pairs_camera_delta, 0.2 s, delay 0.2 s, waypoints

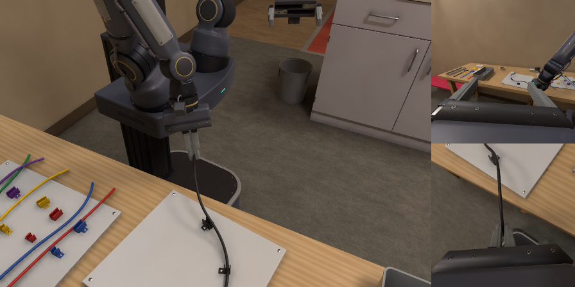R -54 27 851, 14 92 37, -99 16 -2, 5. L 206 -320 880, -17 69 -70, -98 -5 19, 110. Camera 1429, 1 -76 -65

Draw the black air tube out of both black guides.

R: position x=-3 y=-27 z=-32 rotation rx=+0.2 ry=+0.0 rz=+0.3 grip=-5 | L: position x=-1 y=+0 z=+0 rotation rx=+0.0 ry=+0.0 rz=-0.1
